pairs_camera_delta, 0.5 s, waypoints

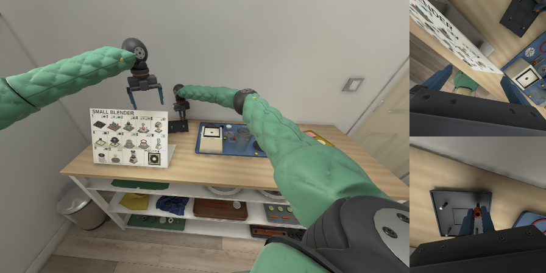R -169 -146 1053, 0 79 62, 91 -25 33, 17. L -262 -153 639, -1 79 61, 91 -26 34, 110. Base. Camera 596, 0 -79 -62

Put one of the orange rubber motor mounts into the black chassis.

R: position x=+0 y=+25 z=+20 rotation rx=+0.1 ry=+0.0 rz=+0.0 grip=-2 | L: position x=+0 y=+0 z=-1 | base forward=+0 left=+0 turn_left=+0.0
